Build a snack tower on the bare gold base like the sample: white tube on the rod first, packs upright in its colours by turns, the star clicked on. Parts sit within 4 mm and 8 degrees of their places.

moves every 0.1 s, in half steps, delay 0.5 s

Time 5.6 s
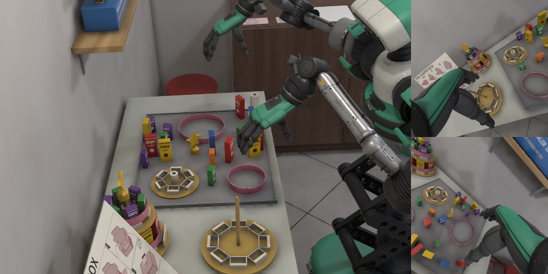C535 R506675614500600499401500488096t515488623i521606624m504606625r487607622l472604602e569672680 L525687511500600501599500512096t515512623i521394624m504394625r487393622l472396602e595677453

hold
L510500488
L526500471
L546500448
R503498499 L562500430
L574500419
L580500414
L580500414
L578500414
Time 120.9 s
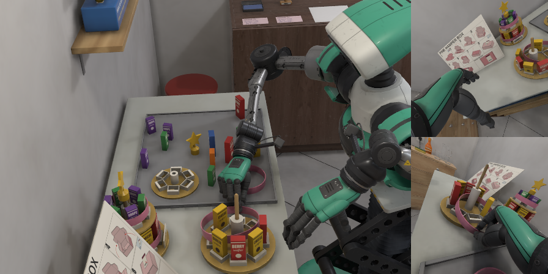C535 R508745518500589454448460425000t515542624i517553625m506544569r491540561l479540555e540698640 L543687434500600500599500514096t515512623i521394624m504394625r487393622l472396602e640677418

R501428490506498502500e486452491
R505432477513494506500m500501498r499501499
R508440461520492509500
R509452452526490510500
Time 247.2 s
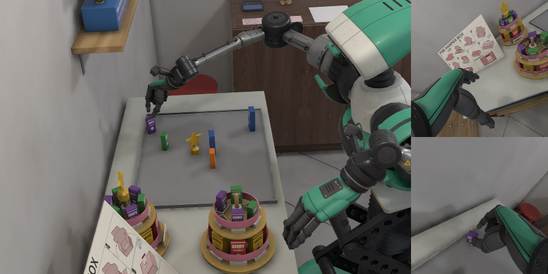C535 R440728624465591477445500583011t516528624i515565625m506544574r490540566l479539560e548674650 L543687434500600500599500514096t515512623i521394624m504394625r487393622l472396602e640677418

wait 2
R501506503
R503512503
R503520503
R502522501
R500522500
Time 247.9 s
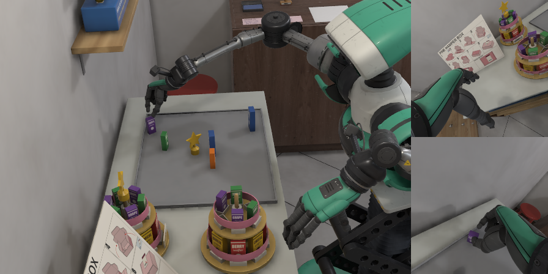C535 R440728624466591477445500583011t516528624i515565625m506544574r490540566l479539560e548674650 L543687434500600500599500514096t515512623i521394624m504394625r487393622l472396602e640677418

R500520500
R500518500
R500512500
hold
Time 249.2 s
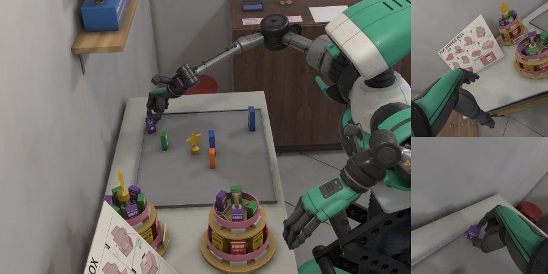C535 R440735624466591477445500584011t516528624i515565625m506544574r490540566l479539560e547676650 L543687434500600500599500514096t515512623i521394624m504394625r487393622l472396602e640677418

Rt500505500i501496499
hold
Rt501507499
Rt501506499
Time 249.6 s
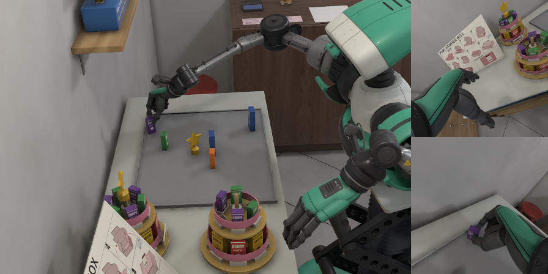C535 R440735624466591477445500583005t518532625i517561624m506544574r490540566l479539560e547676650 L543687434500600500599500514096t515512623i521394624m504394625r487393622l472396602e640677418

Rt501503499
hold
hold
hold
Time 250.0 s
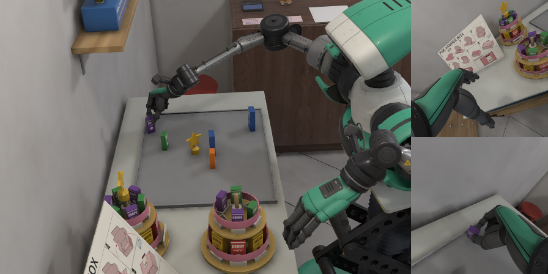C535 R440735624466591477445500583004t519533625i518560624m506544574r490540566l479539560e547676650 L543687434500600500599500514096t515512623i521394624m504394625r487393622l472396602e640677418

hold
R502500501
hold
hold
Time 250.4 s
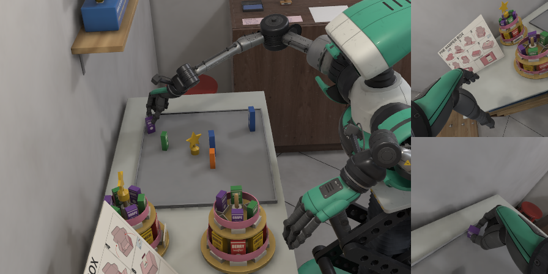C535 R440735624466591477445500583004t519533625i518560624m506544574r490540566l479539560e547676650 L543687434500600500599500514096t515512623i521394624m504394625r487393622l472396602e640677418

hold
R501474496500498500500
R506446489500496500500e509482505
R519422466500488500500e516476509
R533416441498478499500e521478513
R544420420498472499500e521482513
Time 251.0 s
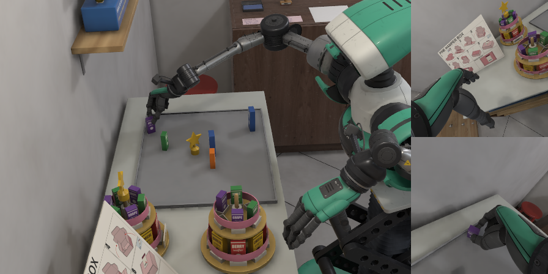C535 R440735624466591477445500583004t519533625i518560624m506544574r490540566l479539560e547676650 L543687434500600500599500514096t515512623i521394624m504394625r487393622l472396602e640677418

R550430409498468499500e517486512
R552440401499464497500e515488507
R555448400499464497500e508488502
R556454396499462497500e503486499
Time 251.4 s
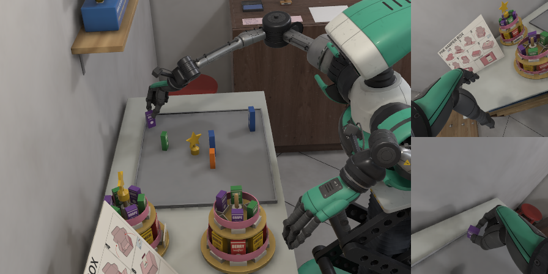C535 R442726621466591476442500581004t519532625i518560624m506544574r490540566l479539560e549673651 L543687434500600500599500514096t515512623i521394624m504394625r487393622l472396602e640677418

R557458394499462497500e496480492
R557460392499462497500
R557464392499462497500
R557468392499460497500
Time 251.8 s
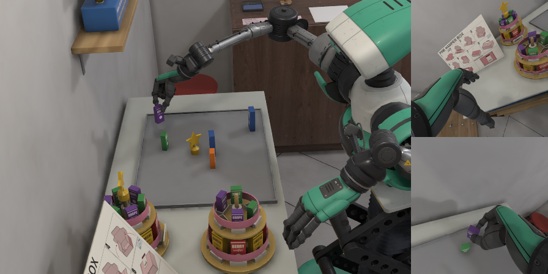C535 R453711603473591468425501566004t519532625i518560624m506544574r490540566l479539560e553670653 L543687434500600500599500514096t515512623i521394624m504394625r487393622l472396602e640677418

R557472392498460499500
R558474390498460499500e474472469
R556474390499462497500
R558476390499462497500
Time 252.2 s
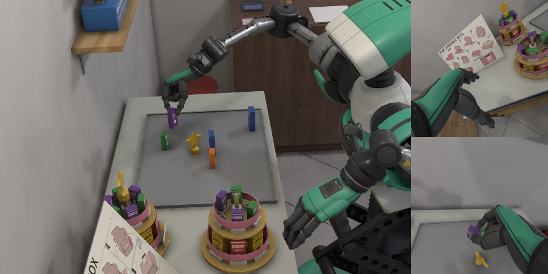C535 R465702581483591462410502544004t519532625i518560624m506544574r490540566l479539560e552666652 L543687434500600500599500514096t515512623i521394624m504394625r487393622l472396602e640677418

R559480389499460497500
R559482389499460497500e464476449
R557484388499462497500e463474440
R559486389499462497500e462480435
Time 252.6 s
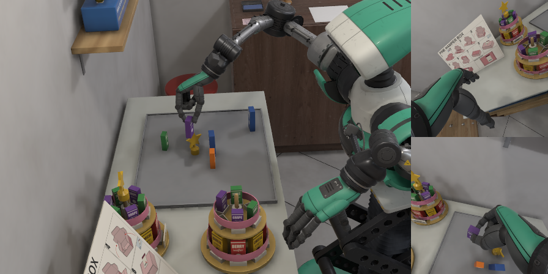C535 R478696558495591459401502517004t519532625i518560624m506544574r490540566l479539560e548662647 L543687434500600500599500514096t515512623i521394624m504394625r487393622l472396602e640677418

R559490387499460497500e462484429
R559498387501460498500e462490423
R556504390500462500500e465494420
R549520404498468499500e470504430
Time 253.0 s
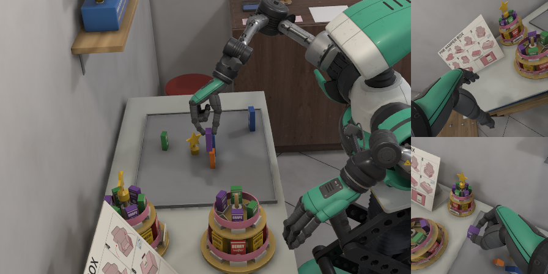C535 R491692535508591460401504489004t519532625i518560624m506544574r490540566l479539560e540657638 L543687434500600500599500514096t515512623i521394624m504394625r487393622l472396602e640677418

R538536426498474499500e476510442
R523550459498484499500
R508552488
R499534502
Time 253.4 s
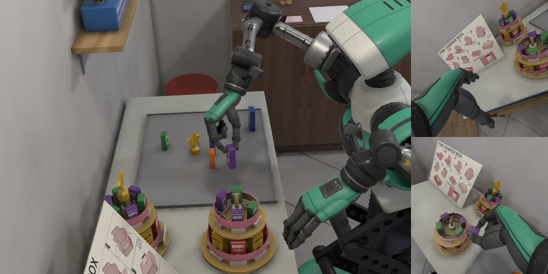C535 R504690511521591465408506461004t519532625i518560624m506544574r490540566l479539560e532653622 L543687434500600500599500514096t515512623i521394624m504394625r487393622l472396602e640677418

hold
hold
hold
R499502497
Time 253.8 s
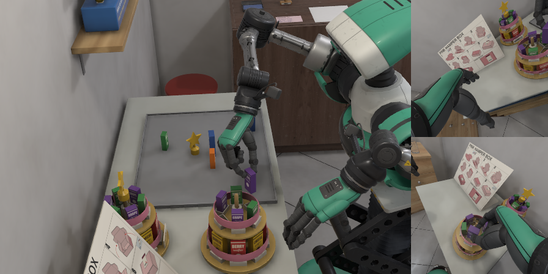C535 R513697495527591469417506444004t519532625i518560624m506544574r490540566l479539560e527655610 L543687434500600500599500514096t515512623i521394624m504394625r487393622l472396602e640677418

R497508495
R497514497
R500518500
R502520501
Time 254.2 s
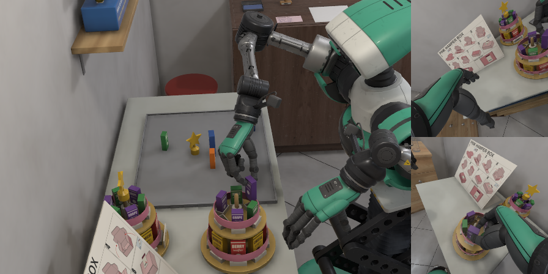C535 R512701495528591469417506444004t519532625i518560624m506544574r490540566l479539560e527657610 L543687434500600500599500514096t515512623i521394624m504394625r487393622l472396602e640677418

R504518501
R502516501
R502512501
R500510500
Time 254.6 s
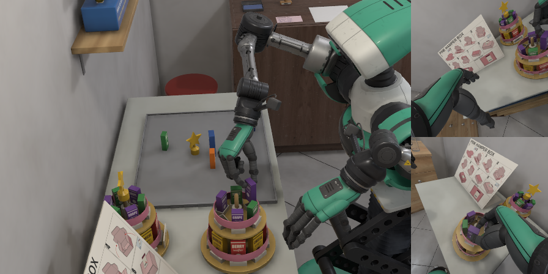C535 R512703495528591469417506444004t519532625i518560624m506544574r490540566l479539560e526658609 L543687434500600500599500514096t515512623i521394624m504394625r487393622l472396602e640677418

R500506500
R500506500
R502506501
R502506501
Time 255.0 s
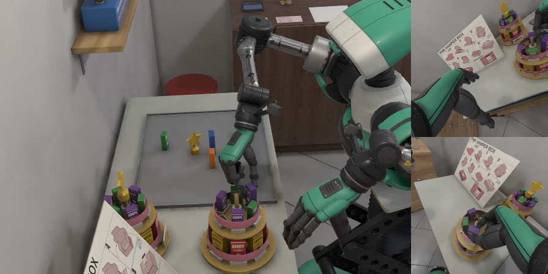C535 R512707495527591469417506444004t519532625i518560624m506544574r490540566l479539560e526659610 L543687434500600500599500514096t515512623i521394624m504394625r487393622l472396602e640677418

hold
hold
hold
R499504502
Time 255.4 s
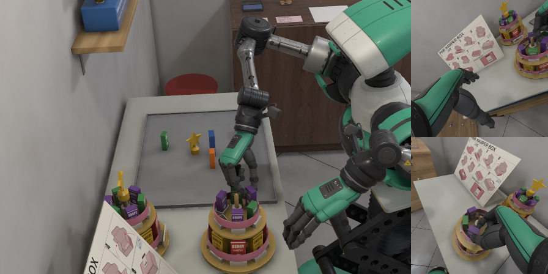C535 R512709495527591469417506444004t519532625i518560624m506544574r490540566l479539560e525660609 L543687434500600500599500514096t515512623i521394624m504394625r487393622l472396602e640677418

R500510500
R500512500
R500510500
hold
hold
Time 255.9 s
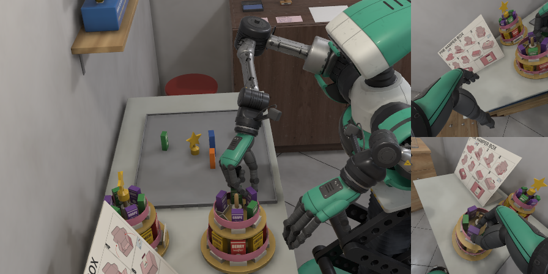C535 R512710495527591469417506444004t519532625i518560624m506544574r490540566l479539560e525660609 L543687434500600500599500514096t515512623i521394624m504394625r487393622l472396602e640677418

hold
Rt499501500i500498500
Rt501500500i500499500
R502498501t500499500i500501500
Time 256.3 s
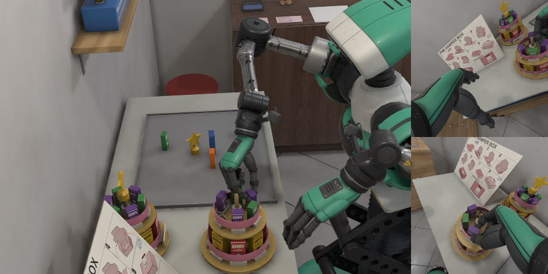C535 R512712495527591469417506444004t519532625i518560624m506544574r490540566l479539560e525661609 L543687434500600500599500514096t515512623i521394624m504394625r487393622l472396602e640677418

Rt500499500i500502500
R502496501t500498500i500503500
R500490500e503490499
R500470500t499496499e504484499
R499452504t497498499i498502500e509478505
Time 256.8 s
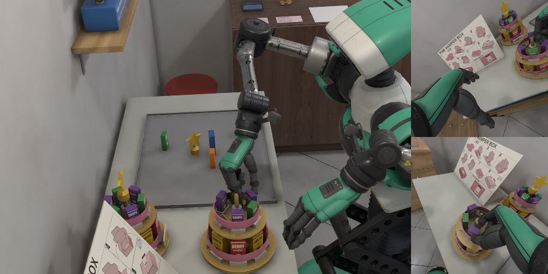C535 R512712495527591469417506444005t519532626i518560625m506544574r490540566l479539560e525661609 L543687434500600500599500514096t515512623i521394624m504394625r487393622l472396602e640677418

R488444524502506501500i498501501
R474452548504510501500t497500500i498501501
R459468577503516503500
R446484598503520505500i499500500
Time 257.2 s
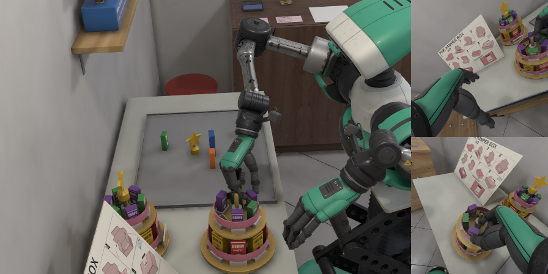C535 R513711495527591469417506444008t519530626i518563625m506544574r490540566l479539560e525661610 L543687434500600500599500514096t515512623i521394624m504394625r487393622l472396602e640677418

R443498608505522506500e534506578
R442504610505522504500e538506573
R441506607507522504500
R441508607507522504500
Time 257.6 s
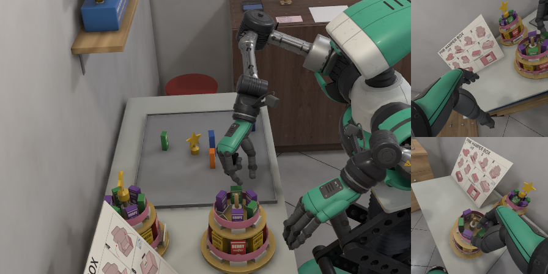C535 R510701500526591469415506447011t516528625i516565625m506544574r490540566l479539560e528656614 L543687434500600500599500514096t515512623i521394624m504394625r487393622l472396602e640677418

R441514607508522502500
R441516607506522502500e536522551
R441516607505522504500e536518545
R441518607507522504500e533520540
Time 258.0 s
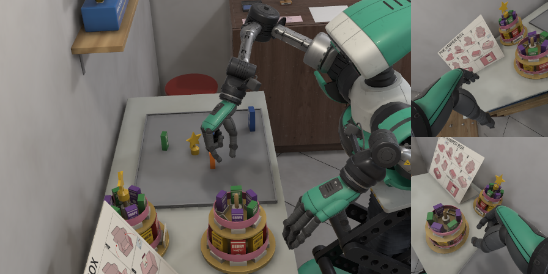C535 R498700521518593467408504461011t515528625i515565626m506544574r490540566l479539560e534658629 L543687434500600500599500514096t515512623i521394624m504394625r487393622l472396602e640677418

R441520605508522502500e528520532
R441526605508522502500e527516527
R441528605508522502500
R442530603508522502500
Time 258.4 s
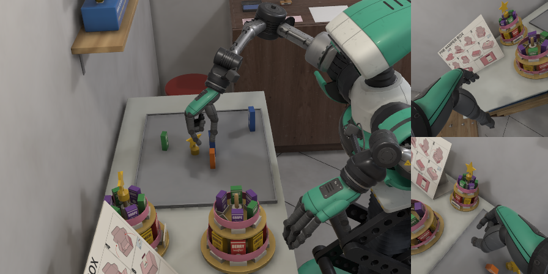C535 R485702543511594469403503477011t515528625i515565625m506544574r490540566l479539560e542662641 L543687434500600500599500514096t515512623i521394624m504394625r487393622l472396602e640677418

R443536601508522502500
R445542600506522502500
R449552595506520502500e508514509
R454560584506518502500e501512503
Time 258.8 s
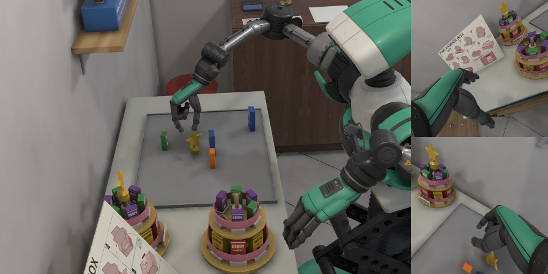C535 R472707566504596472400502492011t515528625i515565625m506544574r490540566l479539560e548666649 L543687434500600500599500514096t515512623i521394624m504394625r487393622l472396602e640677418

R468558555506512502500
R483552526
R496530507
R499510502499502502500
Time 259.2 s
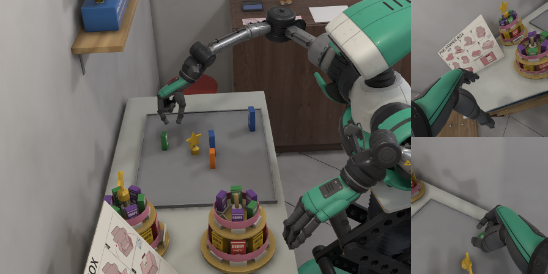C535 R459714588499597476400501508011t515528625i515565625m506544574r490540566l479539560e551671652 L543687434500600500599500514096t515512623i521394624m504394625r487393622l472396602e640677418

hold
hold
R501504498
R499510497
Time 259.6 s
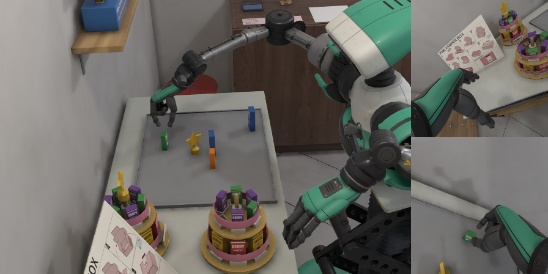C535 R452726600496598479401500517011t515528625i515565625m506544574r490540566l479539560e550673652 L543687434500600500599500514096t515512623i521394624m504394625r487393622l472396602e640677418

R501516498
R500520500
R500522500
R500520500
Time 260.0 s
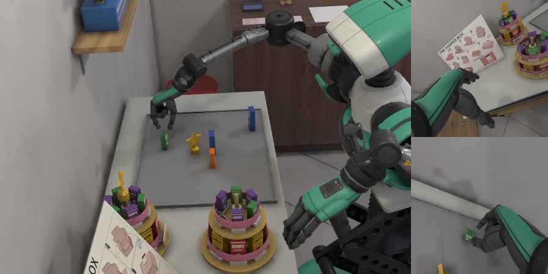C535 R452727601495598479402499518011t515528625i515565625m506544574r490540566l479539560e551674652 L543687434500600500599500514096t515512623i521394624m504394625r487393622l472396602e640677418

R500518500
R500512500
R500506500
hold
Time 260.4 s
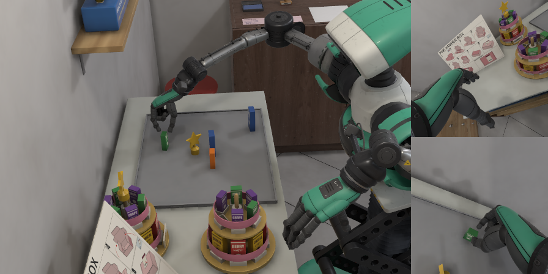C535 R452731600496598479402499518011t515528625i515565625m506544574r490540566l479539560e550675652 L543687434500600500599500514096t515512623i521394624m504394625r487393622l472396602e640677418

hold
hold
Rt503505500i502496499
Ri502495499
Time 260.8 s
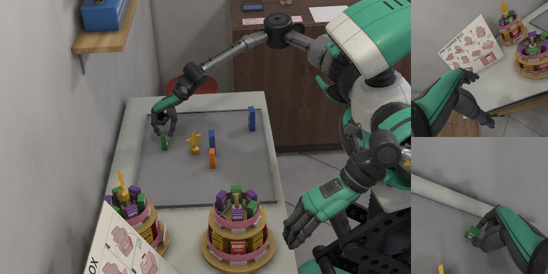C535 R452734600496598479402499518011t515528625i515565625m506544574r490540566l479539560e550676652 L543687434500600500599500514096t515512623i521394624m504394625r487393622l472396602e640677418

Rt503505500
Ri502495499
Rt500503500
Rt500504499
hold
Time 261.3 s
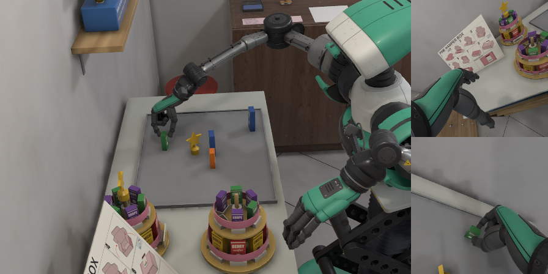C535 R452735600495598479402499518008t517530625i516563625m506544574r490540566l479539560e550676652 L543687434500600500599500514096t515512623i521394624m504394625r487393622l472396602e640677418

Rt500503499
Rt501503499
hold
hold
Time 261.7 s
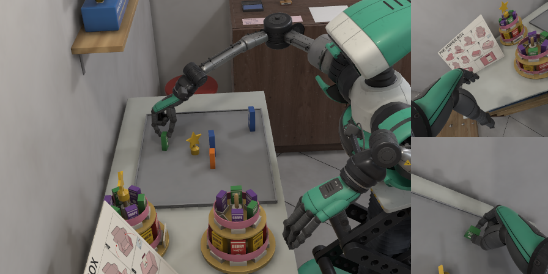C535 R452735600495598479402499518005t518532625i518560625m506544574r490540566l479539560e550676652 L543687434500600500599500514096t515512623i521394624m504394625r487393622l472396602e640677418

R501472496
R504444489500498500500
R513418464500494500500e497470495
R524410436501488498500
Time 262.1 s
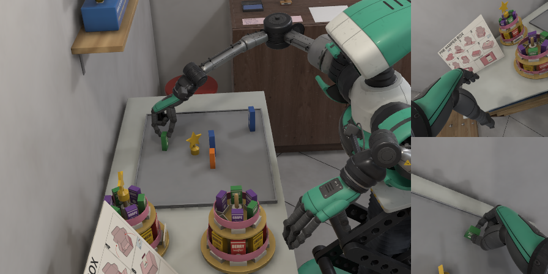C535 R452735600495598479402499518005t519532625i519560625m506544574r490540566l479539560e550676652 L543687434500600500599500514096t515512623i521394624m504394625r487393622l472396602e640677418

R530410413501484498500
R536424400501484498500
R538436393500482500500
R540444389500480500500e472464464
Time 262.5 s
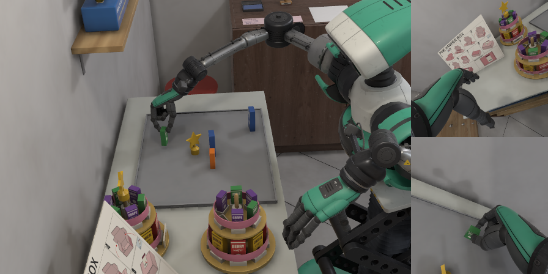C535 R452727599496598479401499517005t519532625i519560625m506544574r490540566l479539560e550675652 L543687434500600500599500514096t515512623i521394624m504394625r487393622l472396602e640677418

R540448387501480498500
R541454383499482497500
R542458381498480499500
R542464381500480500500e466466441
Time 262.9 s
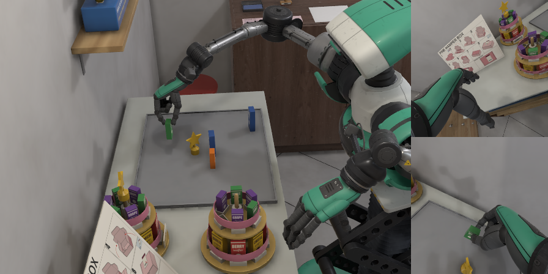C535 R459710580498598479400500506005t519532625i519560625m506544574r490540566l479539560e548668649 L543687434500600500599500514096t515512623i521394624m504394625r487393622l472396602e640677418

R542466381501480498500e468464435
R543468379499480497500e466472428
R543472379498480499500e469476425
R543476379500480500500e473476420
